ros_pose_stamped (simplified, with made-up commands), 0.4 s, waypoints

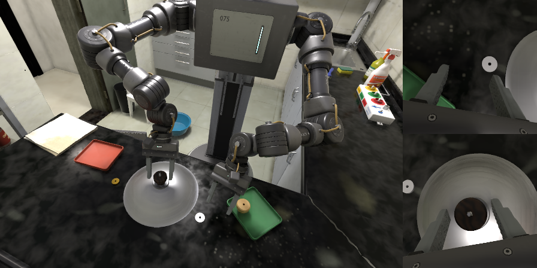R 597 -146 852, 50 11 -86, 21 -98 -1, 61. L 629 67 832, 52 -16 -84, -30 -95 0, 61. Camera 958 59 1418, -72 -15 -68, -26 96 6
right_pose: {position: {x: 0.5975, y: -0.1465, z: 0.8522}, orientation: {x: -0.959, y: -0.102, z: -0.261, w: 0.030}}
right_gripper: {position: 0.0611}
left_pose: {position: {x: 0.6294, y: 0.0674, z: 0.8321}, orientation: {x: 0.949, y: -0.144, z: 0.278, w: 0.044}}
left_gripper: {position: 0.0607}

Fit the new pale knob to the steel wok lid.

right_pose: {position: {x: 0.5972, y: -0.1473, z: 0.8466}, orientation: {x: -0.959, y: -0.102, z: -0.262, w: 0.030}}
right_gripper: {position: 0.0351}
left_pose: {position: {x: 0.5905, y: 0.1412, z: 0.8321}, orientation: {x: 0.951, y: -0.105, z: 0.290, w: 0.031}}
